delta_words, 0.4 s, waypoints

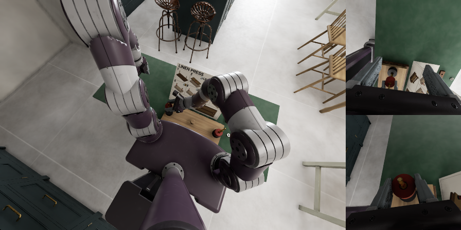R -29 694 333, -71 67 20, 28 1 96, 48. L -177 549 442, 0 100 0, 44 0 90, 92. Base. Camera 858, 0 93 36, 100 0 0

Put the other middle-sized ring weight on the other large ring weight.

R left 1 down 11 tipaway 0 close 10 L right 0 tipaway 0 B500500500
